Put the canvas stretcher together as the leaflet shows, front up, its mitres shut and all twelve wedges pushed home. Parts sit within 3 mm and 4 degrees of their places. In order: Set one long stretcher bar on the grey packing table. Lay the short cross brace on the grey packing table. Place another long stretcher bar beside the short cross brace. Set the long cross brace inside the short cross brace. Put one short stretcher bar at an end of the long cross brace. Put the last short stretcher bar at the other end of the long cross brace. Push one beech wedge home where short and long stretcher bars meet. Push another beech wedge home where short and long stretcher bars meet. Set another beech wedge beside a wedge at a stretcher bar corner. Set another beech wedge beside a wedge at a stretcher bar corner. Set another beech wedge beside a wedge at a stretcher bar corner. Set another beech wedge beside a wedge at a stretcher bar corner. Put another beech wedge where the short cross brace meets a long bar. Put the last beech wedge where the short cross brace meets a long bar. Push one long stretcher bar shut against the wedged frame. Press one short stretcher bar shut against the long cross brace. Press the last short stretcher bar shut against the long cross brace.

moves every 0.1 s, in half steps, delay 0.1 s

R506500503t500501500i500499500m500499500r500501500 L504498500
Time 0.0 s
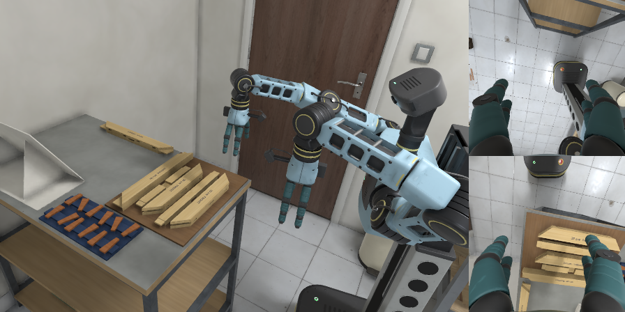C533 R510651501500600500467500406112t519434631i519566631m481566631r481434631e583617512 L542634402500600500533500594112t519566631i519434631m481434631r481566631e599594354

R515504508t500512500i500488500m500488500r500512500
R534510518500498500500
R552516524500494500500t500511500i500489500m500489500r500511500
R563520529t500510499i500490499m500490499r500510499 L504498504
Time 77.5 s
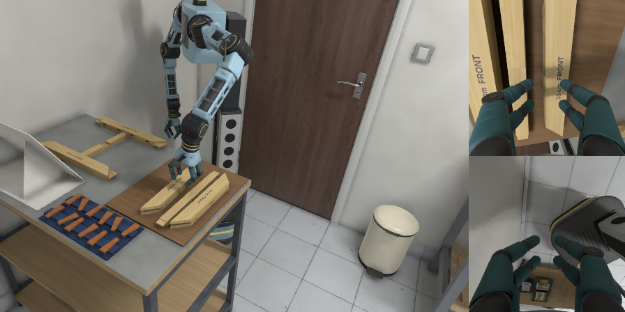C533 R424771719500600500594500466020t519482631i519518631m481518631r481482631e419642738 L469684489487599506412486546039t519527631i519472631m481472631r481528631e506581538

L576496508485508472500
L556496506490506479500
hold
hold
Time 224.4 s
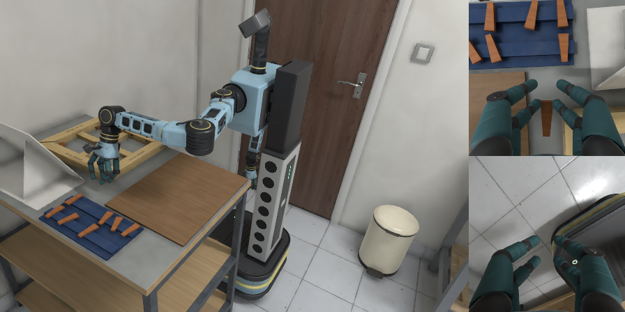C533 R546821662500600500543500410020t519482631i519518631m481518631r481482631e556692678 L397683488481594473417500556027t519522631i519478631m481484633r481516633e479633474

L519494639500506500500e450502515
L519498639500508500500e443506520
L519500637
L517502637500508500500
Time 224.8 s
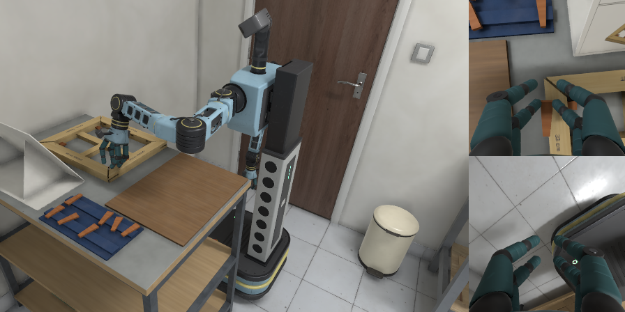C533 R546821662500600500543500410020t519482631i519518631m481518631r481482631e556692678 L399683507479594473419500559027t519522631i519478631m481484633r481516633e473633476

L517502637
L519504637500506500500
L519506637500506500500
L519510637500508500500
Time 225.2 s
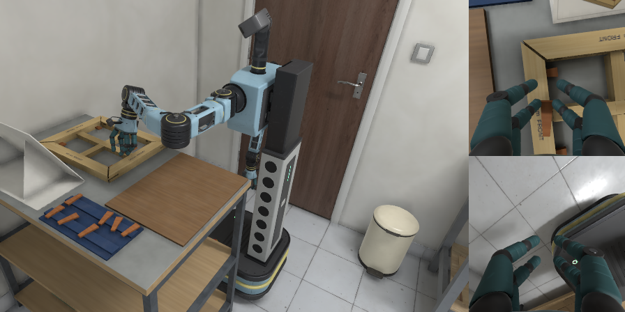C533 R546821662500600500543500410020t519482631i519518631m481518631r481482631e556692679 L402684532478594473422500562027t519522631i519478631m481484633r481516633e457634484

L518522631500508500500
L515534618e426508572
L511542582502504500500e450504553
L507542543
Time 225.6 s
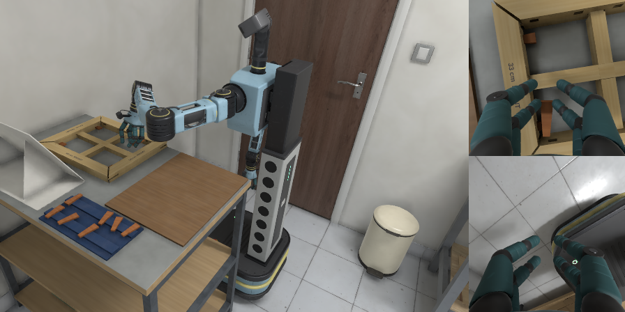C533 R546821662500600500543500410020t519482631i519518631m481518631r481482631e556692679 L404688552477594473424501565027t519522631i519478631m481484633r481516633e445635496

L504530515
L504516502
hold
hold
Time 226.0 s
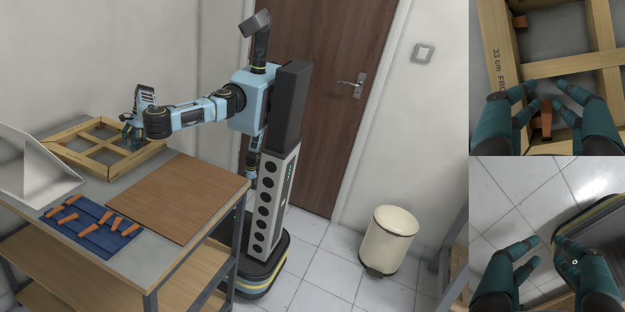C533 R546821662500600500543500410020t519482631i519518631m481518631r481482631e556692678 L404692554477594474424500565027t519522631i519478631m481484633r481516633e444635497

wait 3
L502498498
hold
L502500498
hold
hold
L504500498
hold
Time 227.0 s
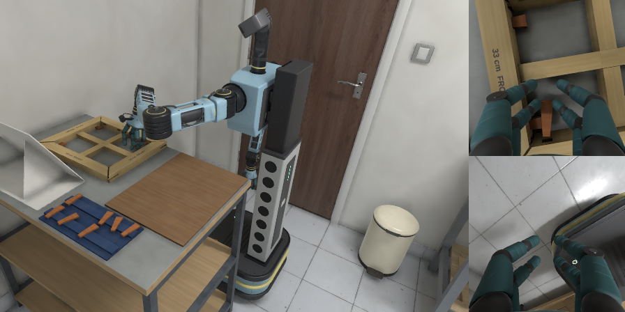C533 R546821662500600500543500410020t519482631i519518631m481518631r481482631e556692678 L404692554477594474424500565027t519522631i519478631m481484633r481516633e444635497

L508498503500498500500
L511498509
L513498513
L512500515
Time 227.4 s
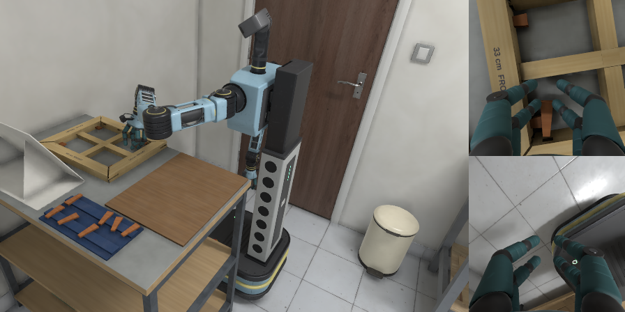C533 R546821662500600500543500410020t519482631i519518631m481518631r481482631e556692678 L405692554477594474424500565027t519522631i519478631m481484633r481516633e444635497

L509500511
hold
hold
L502498500
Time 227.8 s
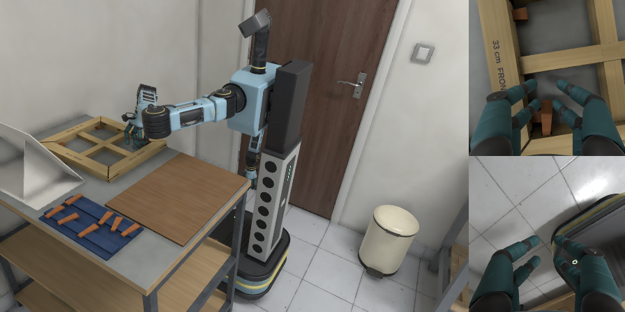C533 R546821662500600500543500410020t519482631i519518631m481518631r481482631e556692678 L406693556477594474424500565027t519522631i519478631m481484633r481516633e443636498

hold
hold
L506498505
L511498511
L514498516500502502500
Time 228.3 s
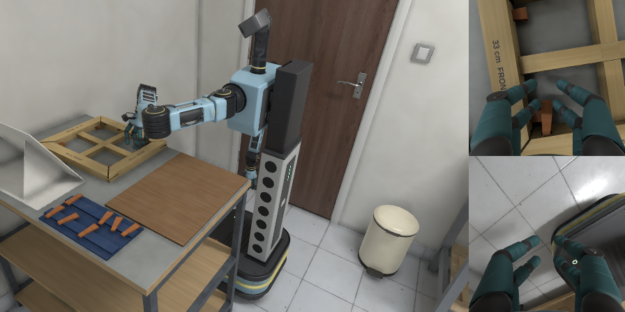C533 R546821662500600500543500410020t519482631i519518631m481518631r481482631e556692678 L407692557477594474424500565027t519522631i519478631m481484633r481516633e442636499

L514498516
L511498511
hold
hold
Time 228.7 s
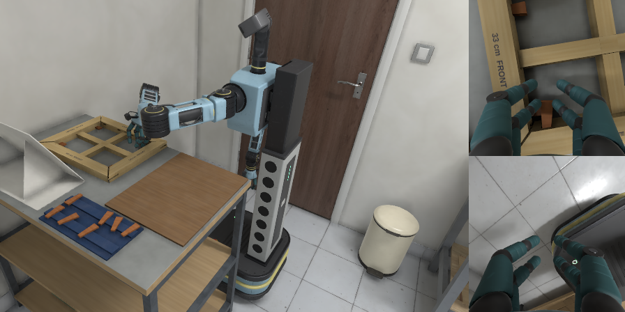C533 R546821662500600500543500410020t519482631i519518631m481518631r481482631e556692678 L408692559476594474424499565027t519522631i519478631m481484633r481516633e442636500

hold
L502498500m500498500r500507500
Lm500496500r500511500
Lm500495500r500510499
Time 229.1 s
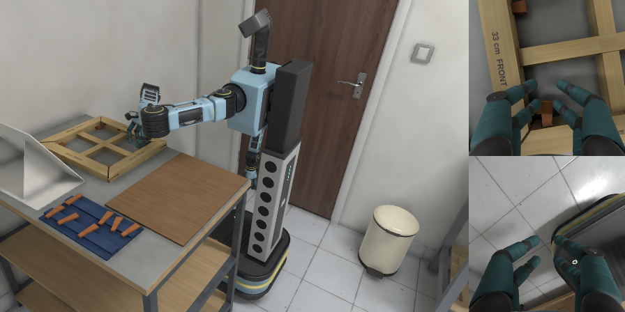C533 R546821662500600500543500410020t519482631i519518631m481518631r481482631e556692678 L409692559477594474424499565027t519522631i519478631m481483633r481521633e441636500

Lm500497500r500511499
Lm500499499r500504499
Lr500501499
Lm500501498r500498499
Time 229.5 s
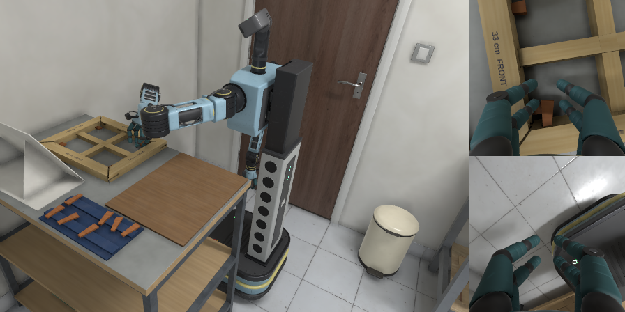C533 R546821662500600500543500410020t519482631i519518631m481518631r481482631e556692678 L409692559477594474424499565027t519522631i519478631m481481631r481527632e441636500

Lm500500499
Lm500500499
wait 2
L495500493
L489502487500498500500
L482502484502494500500
L477502485504488500500
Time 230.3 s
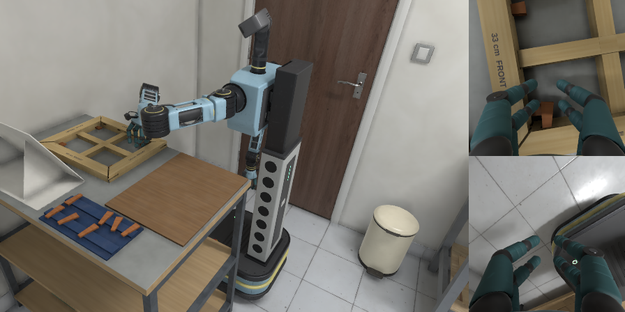C533 R546821662500600500543500410020t519482631i519518631m481518631r481482631e556692678 L407693558477594474424499565027t519522631i519478631m481481631r481527631e442636499

L474500495506482501500
L475500505506478501500
L478500514506478501500
L484498516506482501500
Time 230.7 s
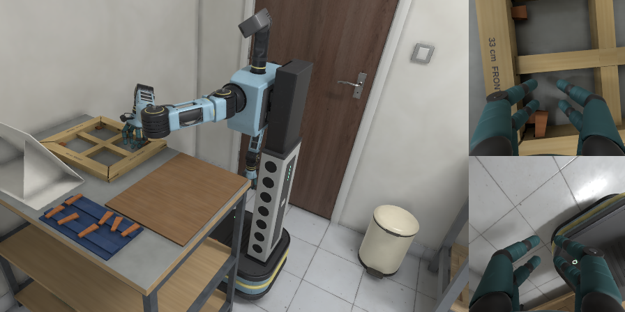C533 R546821662500600500543500410020t519482631i519518631m481518631r481482631e556692678 L403693557480594474418498557027t519522631i519478631m481481631r481527631e441636501

L495498511504488500500
L507498507
L516498502
L520498502
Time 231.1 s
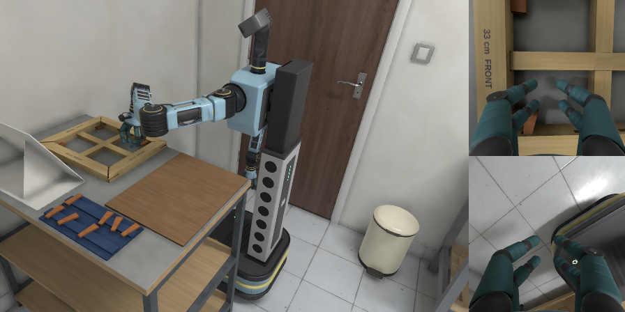C533 R546821662500600500543500410020t519482631i519518631m481518631r481482631e556692678 L402693559481595475414497551027t519522631i519478631m481481631r481527631e440636502

L520496502
L520498502
L515498506
L511498507
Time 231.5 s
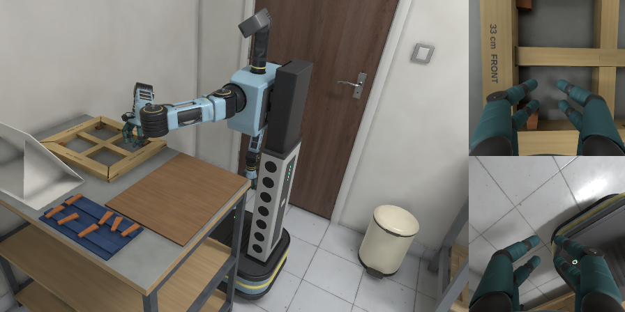C533 R546821662500600500543500410020t519482631i519518631m481518631r481482631e556692678 L405693560481595475414496551027t519522631i519478631m481481631r481527631e440636501

hold
hold
L500498496
L499496492
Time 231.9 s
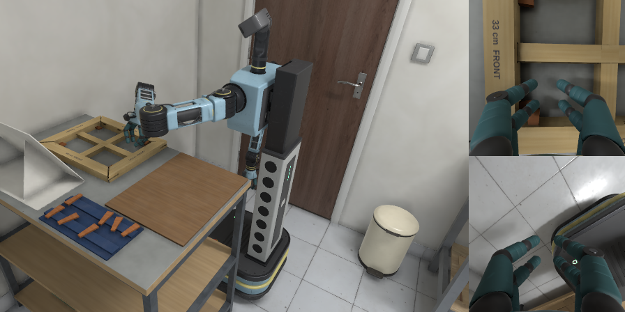C533 R546821662500600500543500410020t519482631i519518631m481518631r481482631e556692678 L406693561481595475414497551027t519522631i519478631m481481631r481527631e440636502

L501478490
L507462489
L520458480
L531464473
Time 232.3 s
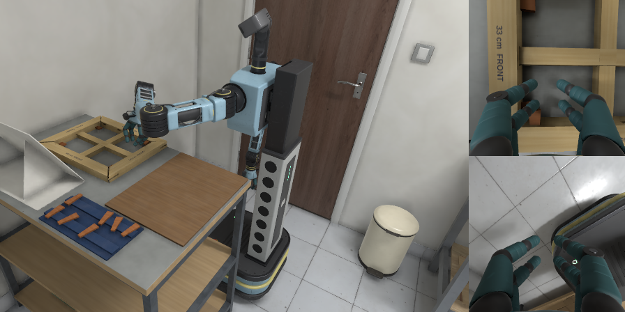C533 R546821662500600500543500410020t519482631i519518631m481518631r481482631e556692678 L406690559481595475414496551027t519522631i519478631m481481631r481527631e441636501

L527478475
hold
hold
hold
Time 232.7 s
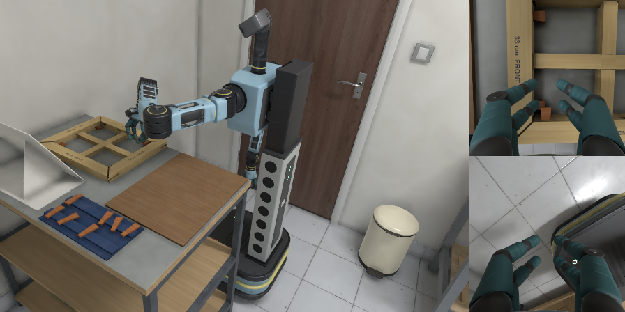C533 R546821662500600500543500410020t519482631i519518631m481518631r481482631e556692678 L410685556481595475414496551027t519522631i519478631m481481631r481527631e444634497

hold
L503492458498496502500t500495500i500505500m500505500r500487500
L501488416496494504500
L501486379494492503500m500505500
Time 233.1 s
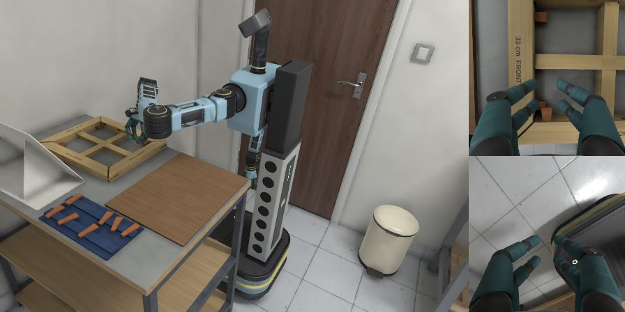C533 R546821662500600500543500410020t519482631i519518631m481518631r481482631e556692678 L410685553481595474414496550023t519520631i519480631m481482631r481522632e447634493

L500490367492492503500t500495500i500505500
L499492365492490503500t500497499i500505499m500506498r500494498
L498494367490490503500t500490496i500515494m500516493r500485493
L499496365490490503500t500498499i500504498m500505498r500495498
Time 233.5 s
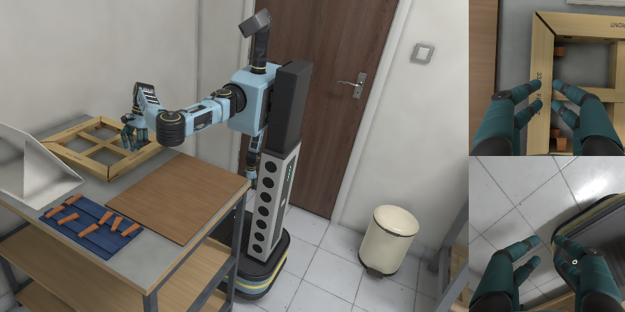C533 R546821662500600500543500410020t519482631i519518631m481518631r481482631e556692678 L409684531481593470411496546012t519514630i519486631m481487630r481513631e462633481

L501496365490490503500t500494498i500510496m500509496r500490496e585500455
L501498365490490503500t500504503i500494503m500492503r500507503e587502461
L501498365492490503500m500493503e582502471
L501500365490492503500t500504502e577498476
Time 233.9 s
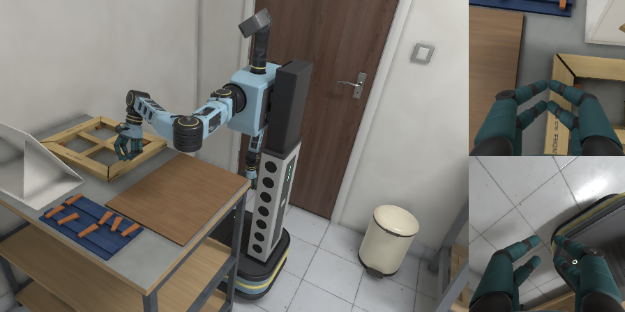C533 R546821662500600500543500410020t519482631i519518631m481518631r481482631e556692678 L409683512481592465409497542000t519510629i519493628m481493628r481507629e472633476

L501500365490492503500e570498482
L501502365490492503500
L499504365490490503500
L498504367490490501500
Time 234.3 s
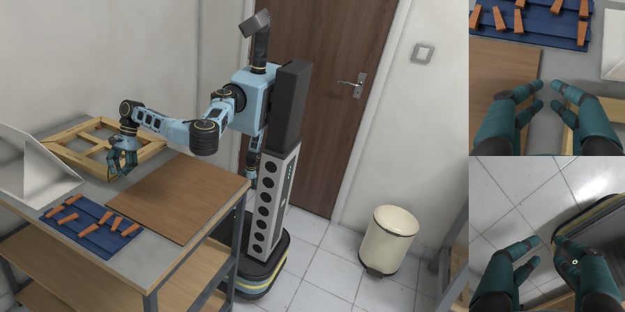C533 R546821662500600500543500410020t519482631i519518631m481518631r481482631e556692678 L409684487482590459407498537011t519514631i519487631m481487631r481514631e487632472

L499504365490490501500e535494496
L498506367490492503500e528500497
L498508367490492503500e520500498
L498510369490492503500e512498499
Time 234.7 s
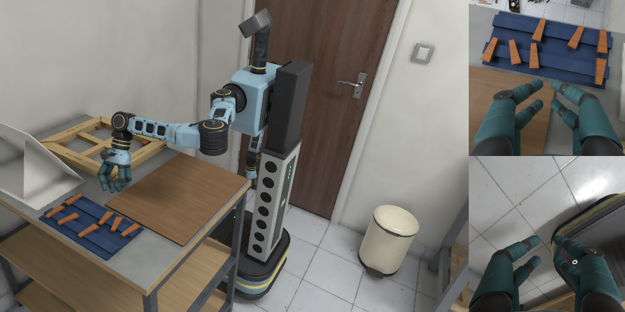C533 R546821662500600500543500410020t519482631i519518631m481518631r481482631e556692679 L409685465484587454405500532011t519514631i519487631m481487631r481514631e492632472

L499514379492492503500e508500499
L501512416
L501506454496496502500
hold
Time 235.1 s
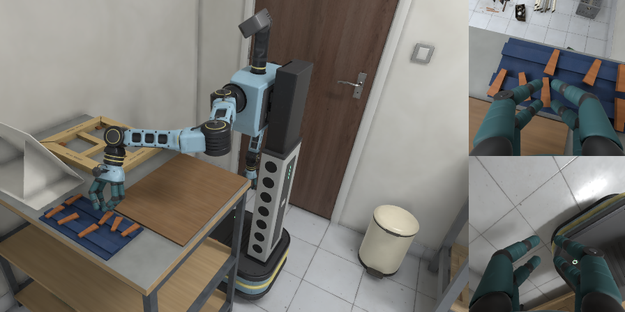C533 R546821662500600500543500410020t519482631i519518631m481518631r481482631e556692678 L409687447485586450404500528011t519514631i519487631m481487631r481514631e493632472

hold
hold
hold
hold
hold
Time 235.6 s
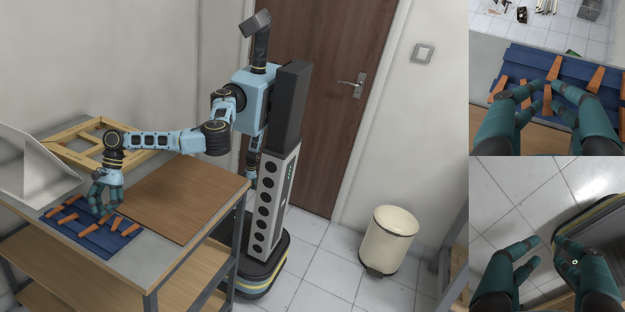C533 R546821662500600500543500410020t519482631i519518631m481518631r481482631e556692678 L408687446486585449404500528011t519514631i519487631m481487631r481514631e492632472

L500498504
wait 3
L502498502
hold
hold
L502508502
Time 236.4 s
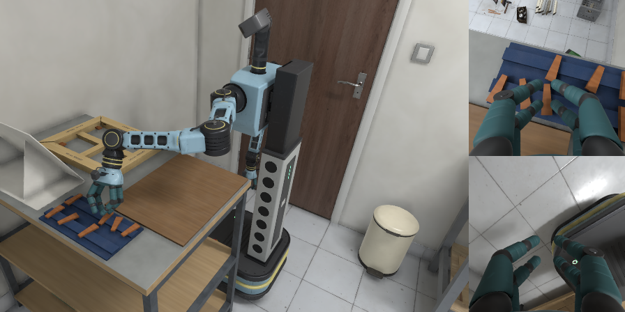C533 R546821662500600500543500410020t519482631i519518631m481518631r481482631e556692678 L408687446486585449404500528011t519514631i519487631m481487631r481514631e492632472

L502518502498500502500
L502522502
L502518502
L502514500
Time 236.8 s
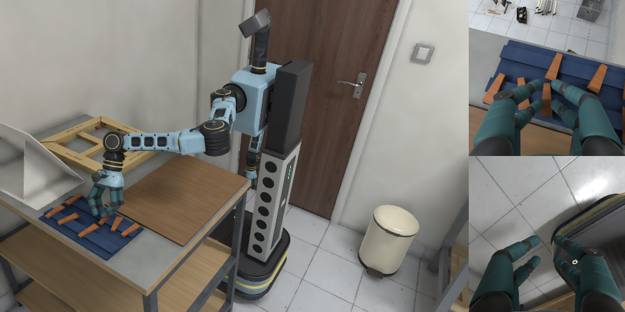C533 R546821662500600500543500410020t519482631i519518631m481518631r481482631e556692678 L408690446485585449404500528011t519514631i519487631m481487631r481514631e492632472

L502510500
L502506500
hold
hold
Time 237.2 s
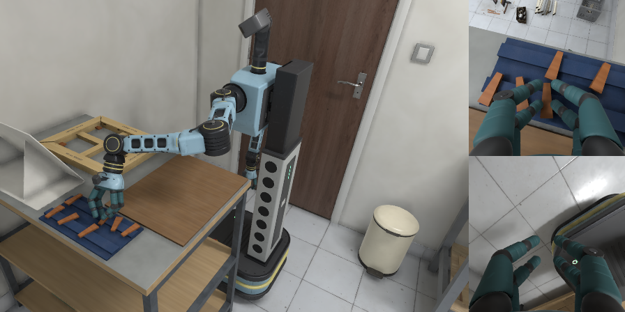C533 R546821662500600500543500410020t519482631i519518631m481518631r481482631e556692678 L408692446485585449404500528011t519514631i519487631m481486631r481514631e492632472

L500500502500502500500
L500500502500508500500
L500500504500516500500
L500500504500520500500
L499500506500524500500
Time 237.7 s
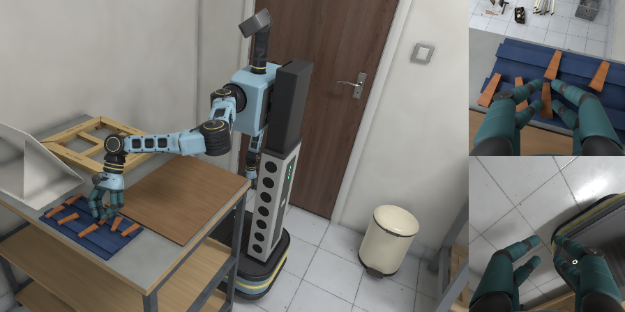C533 R546821662500600500543500410020t519482631i519518631m481518631r481482631e556692678 L408692446483585450406500533011t519514631i519487631m481486631r481514631e493631472

L499498506500524500500
L499498506500524500500r500499500e524506499
L499498506500524500500
L500500504500524500500m500501500
